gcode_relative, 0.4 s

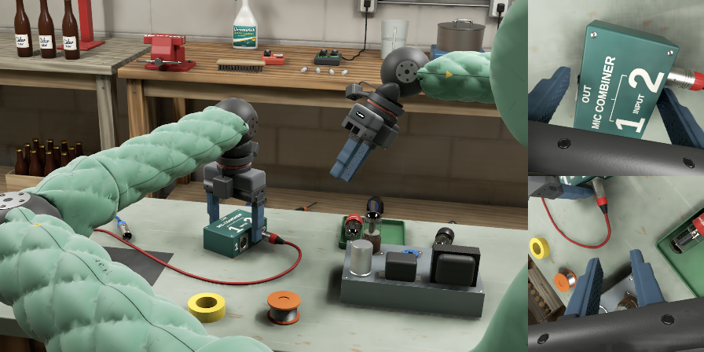R 723 -302 155, 18 47 -86, 25 -87 -42, 29. L 850 -152 34, 1 -2 -100, -94 -35 0, 90. Camera -113 459 578, 76 -54 -36, -57 -82 1

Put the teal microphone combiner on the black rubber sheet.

T1 G91 G1 X0.2 Y0.6 Z0.0
T2 G91 G1 X0.1 Y0.7 Z-0.6 A0.0 B0.0 C0.0 S50.1
